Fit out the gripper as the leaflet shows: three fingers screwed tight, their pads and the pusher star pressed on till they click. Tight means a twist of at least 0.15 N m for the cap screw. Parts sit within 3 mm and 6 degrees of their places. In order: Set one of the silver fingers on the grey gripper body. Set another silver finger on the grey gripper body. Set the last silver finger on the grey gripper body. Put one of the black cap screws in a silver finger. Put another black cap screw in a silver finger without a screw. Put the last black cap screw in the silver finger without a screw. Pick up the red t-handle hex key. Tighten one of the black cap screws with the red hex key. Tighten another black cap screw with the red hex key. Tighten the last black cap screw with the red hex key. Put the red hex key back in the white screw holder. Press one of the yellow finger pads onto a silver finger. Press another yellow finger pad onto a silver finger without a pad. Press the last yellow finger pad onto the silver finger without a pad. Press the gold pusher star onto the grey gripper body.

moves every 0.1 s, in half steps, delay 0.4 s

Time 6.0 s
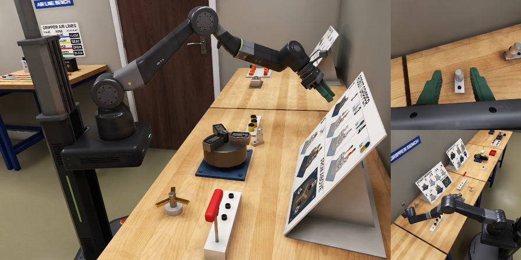C524 R622596518560573466451500413042e503517535

hold
R498496500
hold
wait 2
R494522497500494500500
R493546493500490500500
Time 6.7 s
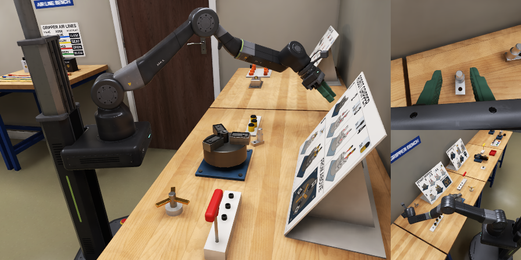C524 R622595518560572466451500413042e503517535

R504562488
R516564488500498500500
R518560488
R514544488
R507522493
hold
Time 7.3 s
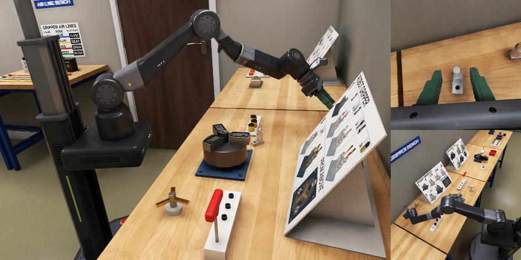C524 R623606517561573469455500411042e506523534

hold
hold
R498498500500500500460
R498498500500500500460
R498498500500500500460
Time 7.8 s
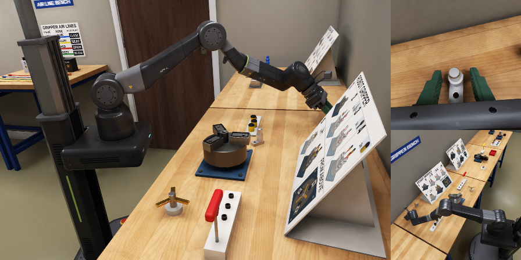C524 R626614515561573469455500411042e509528533

hold
hold
R496498499500500500477
hold
hold
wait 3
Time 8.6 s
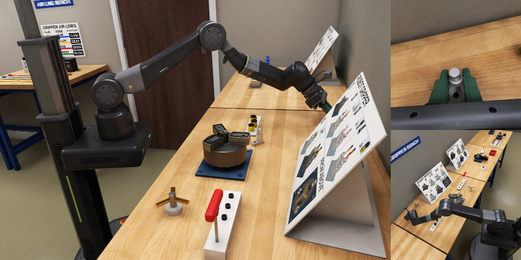C524 R625614515561573469455500411019e509528533

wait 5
R498488498
R494478497
R479470491500504500500
R460468483502508500500
R435466469504512501500
R415466458504516501500
R403468455504518501500
R401470455504520503500
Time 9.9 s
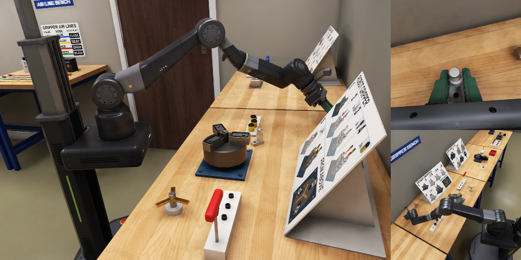C524 R623610514561573468453500412019e506522532

R401472455504520503500
R401472453504520501500
R401472453504520501500
R401472455502520500500
R401472455502520500500
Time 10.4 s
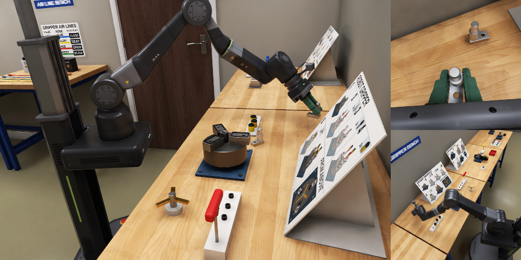C524 R599601503555574462440503420019e493501526

R399472452502520500500
R401472453502520500500
R401472455502520500500
R401472455502520500500
R401472455502520498500
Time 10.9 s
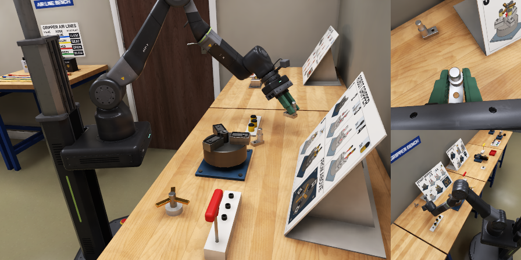C524 R573594491548575455427506432019e478485520

R401472455500520498500
R401472455500520500500
R401472455500520500500
R401472455500520498500
R401474457500520498500
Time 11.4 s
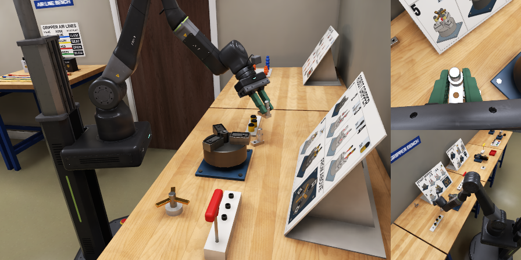C524 R546586478540576448416508447019e461474516

R405478457500518498500
R426488466498514498500
R449498477498510498500
R473502488500506500500
hold
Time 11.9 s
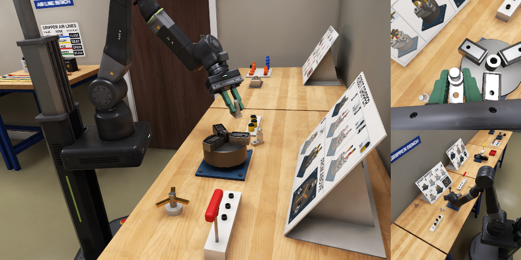C524 R519579466531576442408509463019e442466513

hold
hold
hold
hold
hold
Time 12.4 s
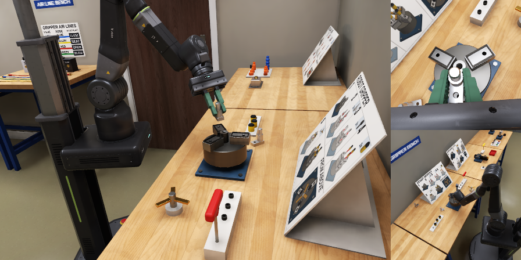C524 R510579461528575440406510469019e439465512

R500500502
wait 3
R500512502
R500526502
R500534502
R498534502500502500500
R498522502
R498510502
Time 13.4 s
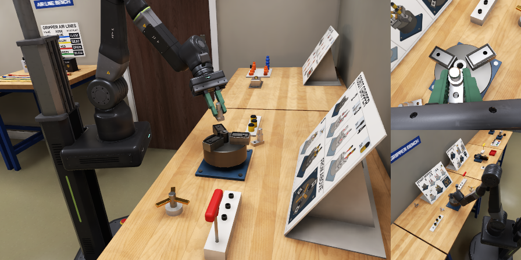C524 R510581462528575440406510469019e441466511

R496502497
R495500495
R496500497495500505500
R500500500491500509500
R500502500490500511500
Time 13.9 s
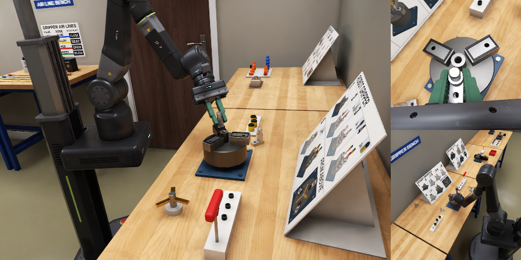C524 R510587462527575440405510470019e446467510

R500502500492500511500
R502502502495500507500
hold
R500500502
hold
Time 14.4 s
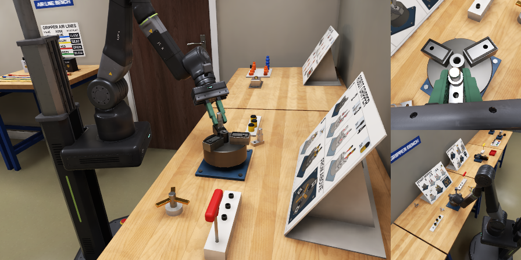C524 R510588462523574436405502469019e450469511

hold
R500500502500500500522
hold
hold
hold
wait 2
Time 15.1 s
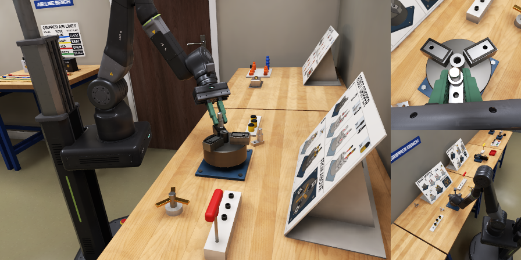C524 R510588462521573435405500469019e450469511

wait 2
R498488500
R498476502
R492470511500502500500
R487474524500504500500
R482486546502508500500
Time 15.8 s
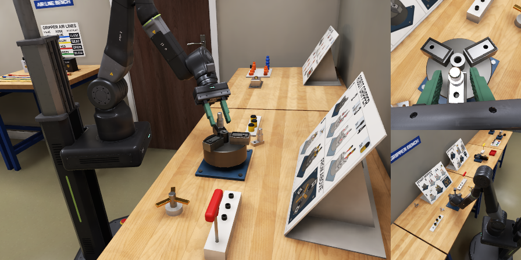C524 R510588462521573435405500469041e450469511

R483502566504512501500
R502518573504514501500
R527530570506516501500
R555536560506516501500
R574536548504514501500
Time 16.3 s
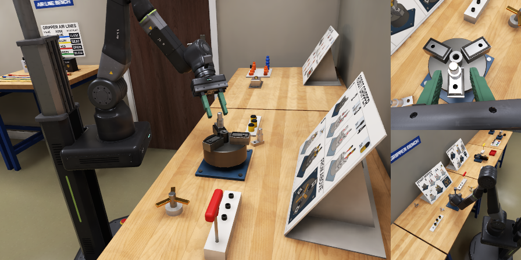C524 R508582469518574435404500473041e444466517

R586532536504512503500
R593528527504512501500
R595528517502510500500
R589526510502508500500
R570522505502506498500
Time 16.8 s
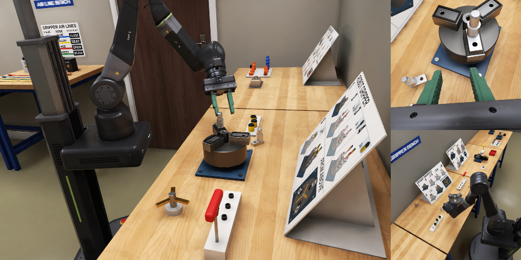C524 R520590486509576436401500487041e462475526

R546518500500504498500
R522508499
R506502499
hold
hold
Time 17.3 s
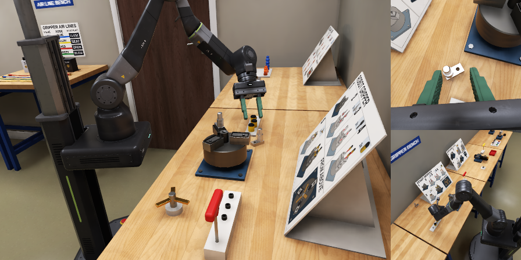C524 R543598489503577437400500495041e479487528

hold
hold
hold
R498496500
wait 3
R499518492
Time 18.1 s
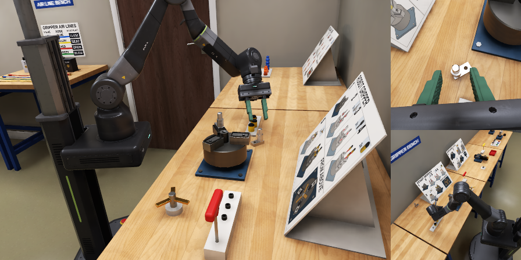C524 R545599489503577437400500495041e480488528

R498538486502500500500
R499552480
R499558476
R501552480500498500500
R500538486
R497518492
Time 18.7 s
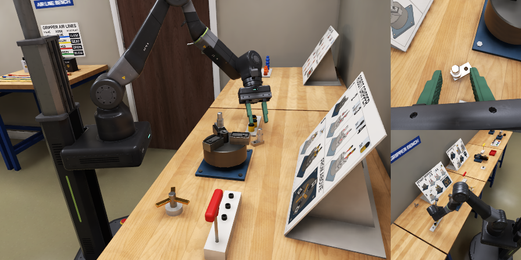C524 R545604487503578437400500495041e484491527

hold
hold
hold
R500498500500500500460
R500498500500500500460
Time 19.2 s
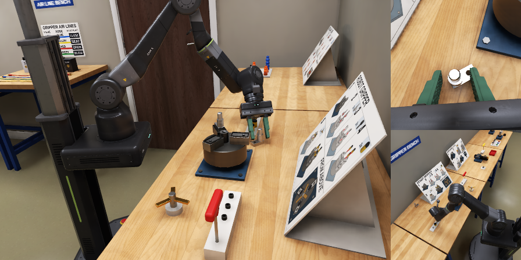C524 R545614483503578437400500495041e489496525

R498498500500500500460
hold
R498500500500500500466
hold
hold
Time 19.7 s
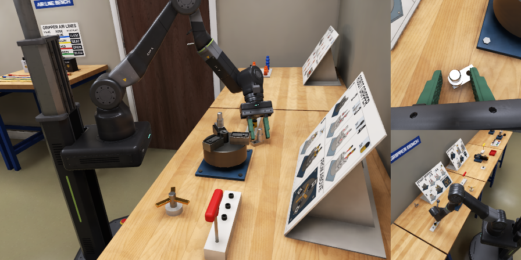C524 R546614483503578437400500495033e489496525

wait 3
R498490500
R498478500
R498460500500498500500
R496444499500496500500
R491422495502494502500
R485406488501492504500
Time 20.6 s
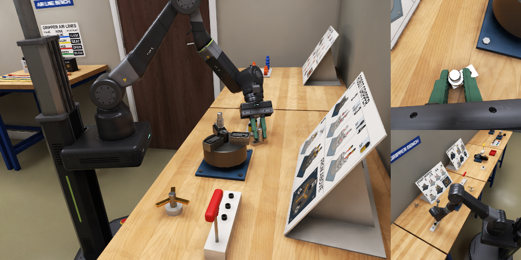C524 R546613483503578437400499494020e488495525

R478400481502492502500
R469404474502492502500
R457412462501492504500
R446424450501492504500
R437440441501492504500
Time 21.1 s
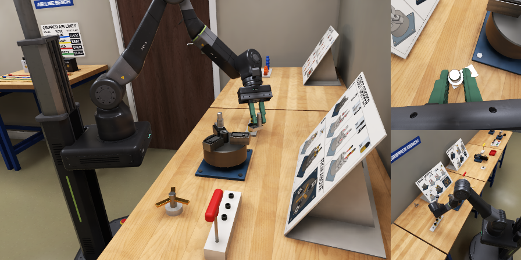C524 R544594481505579438401498489020e474482523

R430456436502492502500
R426472434502492502500
R422482431501492504500
R422498431501490504500
R428514436500490502500
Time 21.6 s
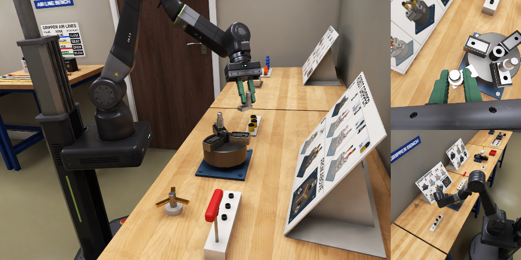C524 R530574469507580441402495481020e453470516

R440536448500492502500
R456554464500494502500
R476558481500494502500
R489548492502496502500
R496528499502498502500
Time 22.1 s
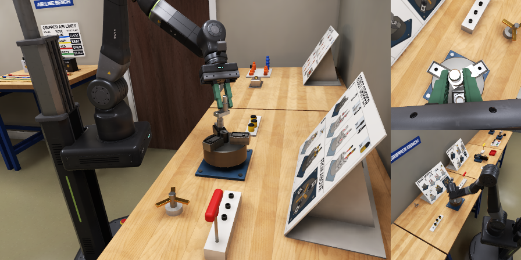C524 R510573450511581443404493472020e441466510

R498508500
hold
hold
R498504502
R498510502
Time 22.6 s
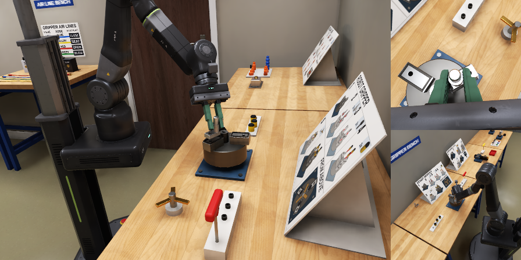C524 R506585446511582444405491469020e447468506

R498510502
R500506502
R502502502
R504498501498500498500
R502498500497500494500
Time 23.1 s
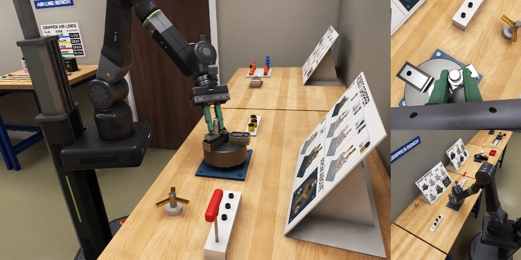C524 R506587446511582444405491469020e448469505

R500498500493500489500
R498500500494500485500
R498502500496500485500
R498502500
R498500500498500498500
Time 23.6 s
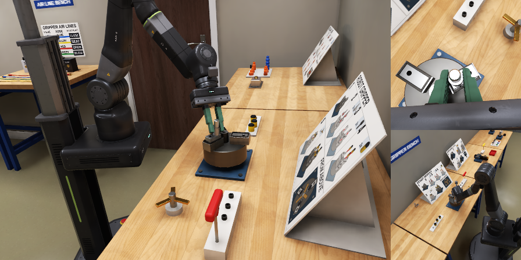C524 R506587447513581443405493469020e448469505

R498500502
hold
hold
R498498500
R498498500500500500522
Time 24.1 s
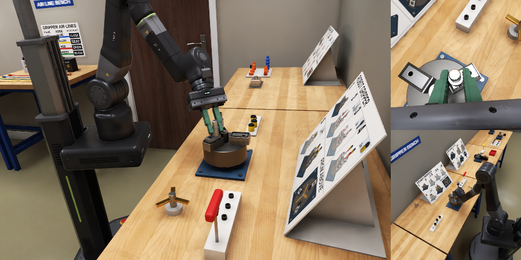C524 R506588447519578440405500469019e447468504

hold
hold
hold
hold
hold
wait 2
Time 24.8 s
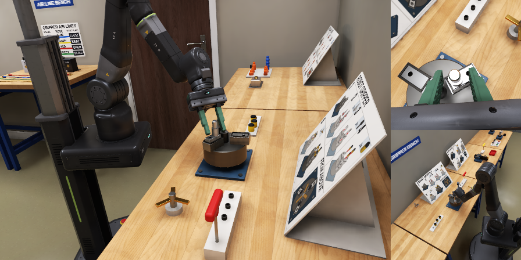C524 R505588447519578440405500469041e447468504

R500500502
R499500504
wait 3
R498488500
R498474500
R500456502
R505444505
R519432511
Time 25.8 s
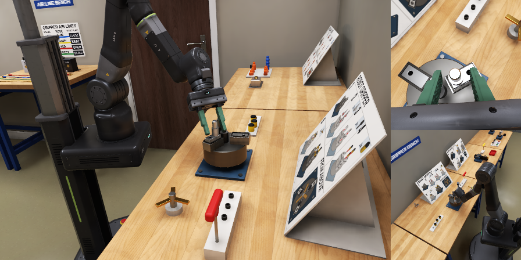C524 R505588447519578440405500469041e446468504

R536426515
R558442522498498500500
R575464528
R589488532
R594508535498498500500
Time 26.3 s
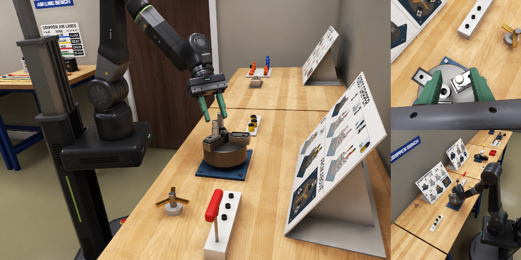C524 R508573448520578440405500469041e437465510

R596522537
R594526537498498498500
R594528535498498498500
R592530534498498498500
R592530534498498498500
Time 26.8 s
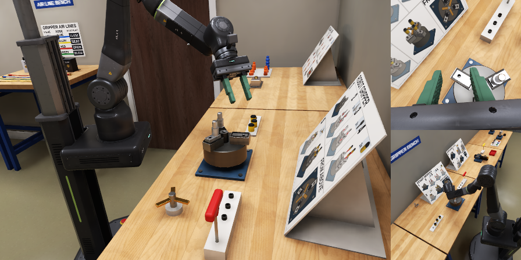C524 R531569456520577439405499467041e452470513

R590528534498498498500
R590528534498498498500
R592530536498496498500
R592530534
R592528534496498499500
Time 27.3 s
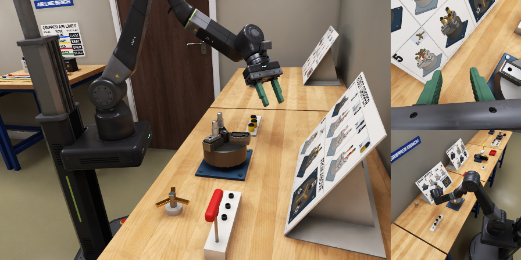C524 R557577466522576438406500466041e473481516

R592528534
R592530534498498498500
R591530532498496498500
R590530534
R590532534498498498500
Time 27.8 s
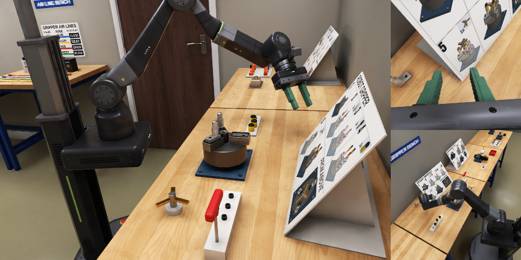C524 R583585475523574437406499465041e492499521

R587532530498498498500
R568528521498498498500
R545522512
R522510503
hold
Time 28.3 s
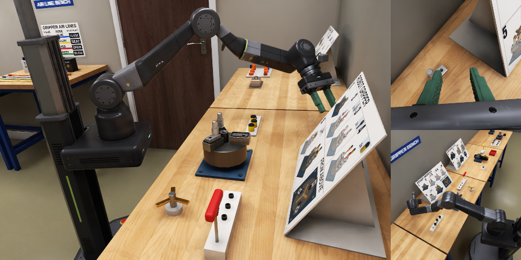C524 R608594484524573436407499463041e509526527

hold
hold
R498500500
hold
hold
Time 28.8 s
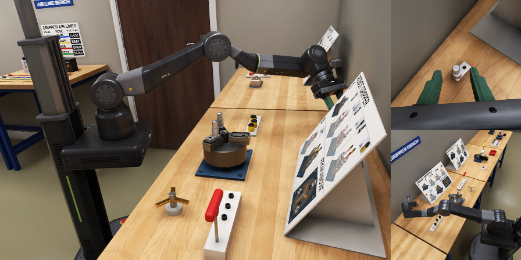C524 R617599487525573436407500463041e512538528

R496498499
hold
hold
hold
R501516492
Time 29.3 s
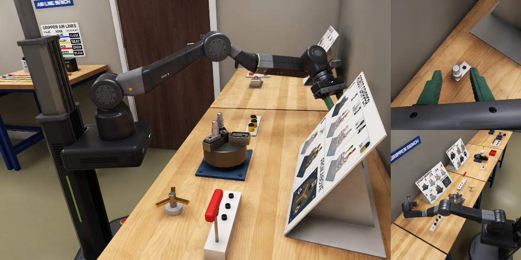C524 R617599487526573436407500463041e512537528

R504534484
R505550478
R507554479
R505550480
R504536484
R501516492
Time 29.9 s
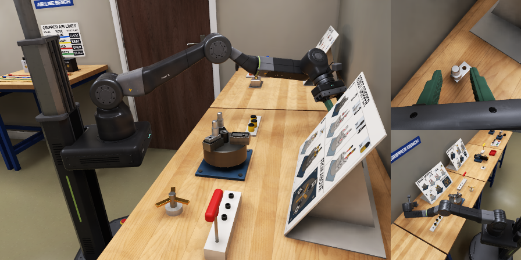C524 R618604485525573436407500463041e514542526

hold
R496498499
hold
hold
hold
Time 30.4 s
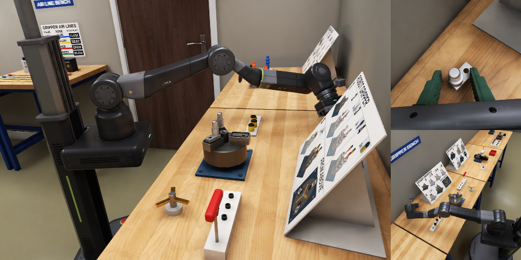C524 R619614481526573436407500463041e516550525

hold
R498496500
hold
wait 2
R496498501498500500460
R496498501498500500460
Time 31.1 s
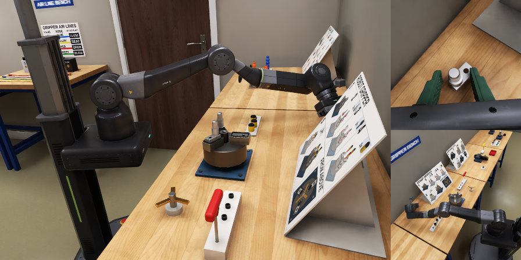C524 R619614481526573436407500463041e516550525

R498498500500498498460
hold
R496496499500500500475
hold
hold
R498498500
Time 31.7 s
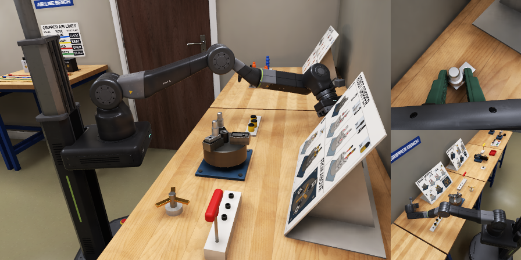C524 R619614481527572436408500462020e515548525

hold
hold
hold
hold
R498488500
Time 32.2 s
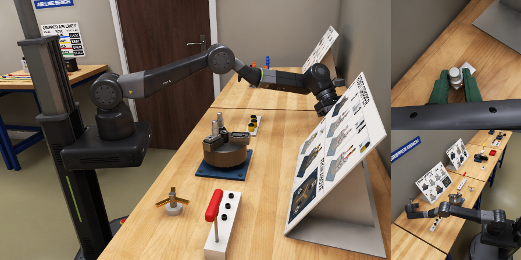C524 R619614481526572436407500462019e515549525

R494478499503502496500
R478472499510512485500
R454472498520526472500
R430470497534544456500
R416470495544558443500
R414474495548566440500
R420480495550570444500
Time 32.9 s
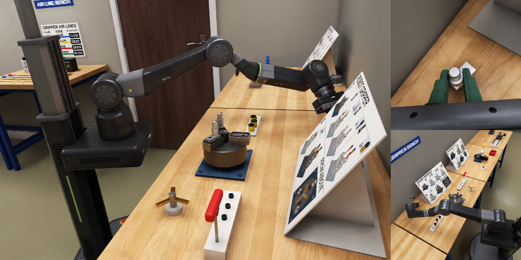C524 R615609481528574439405513472019e512535524

R428482494551572448500
R432482495553574451500
R432482493555576451500
R430480493557576453500
R427478490560574458500
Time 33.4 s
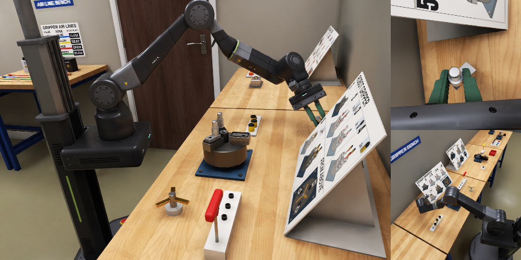C524 R594603479537580453430557543019e497505518

R421476487564572462500
R413474486565572464500
R407470484569570469500
R404466481570570473500
R408466480572570477500
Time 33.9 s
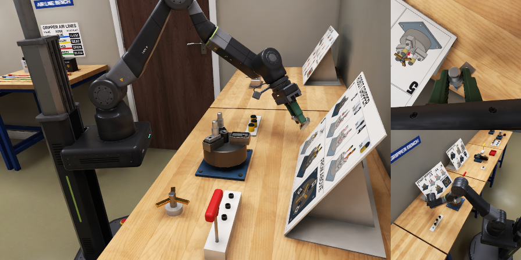C524 R574598477545584470504531595019e481488513

R416468477573570483500
R425468476574570490500
R432468477573570494500
R438470478573572496500
R445470475573572500500
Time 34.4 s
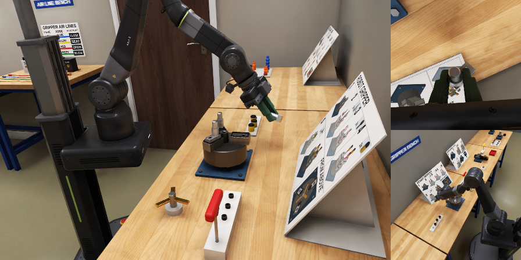C524 R550589471554584493564464568019e460474506

R447470471574572504500
R446470465574572508500
R445476460573568510500
R451490459565558511500
R463508461553546511500
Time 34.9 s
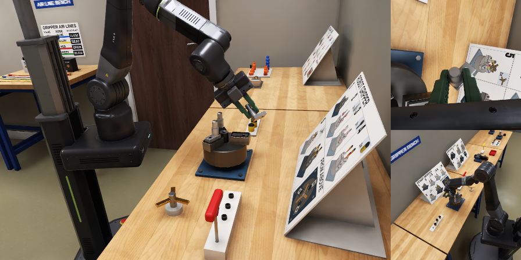C524 R533581464558580512580445479019e446469499

R477528473543536510500
R489536489533528506500
R496524497520516505500
hold
hold
